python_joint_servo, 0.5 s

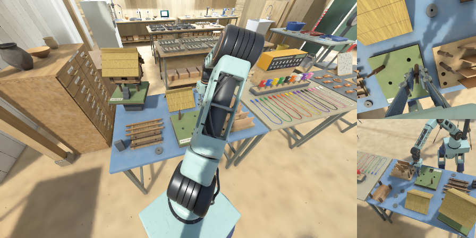R joints 65 38 20 87 -15 58 -18, 372 -435 116, 0 0 -100, -39 -92 0, 16. Torso joints 340. Base. Head -39 47. Camera -18 85 653, 53 -43 -73, -63 -78 0
arm.servo_j([1.139, 0.665, 0.348, 1.512, -0.257, 1.011, -0.319])
arm.gripper.move(0.016)
torso.move(0.340)
base.move(0.000, 0.000, 0.000)
head.move(-0.676, 0.816)

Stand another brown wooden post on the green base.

arm.servo_j([1.067, 0.715, 0.337, 1.507, -0.264, 0.959, -0.251])
arm.gripper.move(0.000)
